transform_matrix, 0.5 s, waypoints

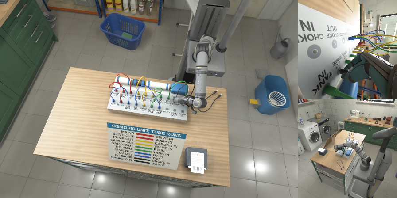R 467 -172 66, -61 -9 -79, 13 -99 1, 1, tips 10 31 104, 13 50 106, 6 38 52. Base. Camera 1065 -303 1191, -45 -4 -89, -14 99 2
matrix: 0.785 0.125 -0.606 0.467 0.091 -0.992 -0.087 -0.172 -0.612 0.013 -0.791 0.066; gripper: 0.001; thumb: 0.010 0.031 0.104; index: 0.013 0.050 0.106; middle: 0.006 0.038 0.052
base: 0.000 0.000 0.000

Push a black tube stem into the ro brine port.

matrix: 0.783 0.126 -0.610 0.465 0.096 -0.992 -0.083 -0.170 -0.615 0.006 -0.788 0.050; gripper: 0.000; thumb: 0.017 0.060 0.090; index: 0.019 0.020 0.089; middle: 0.006 0.037 0.052
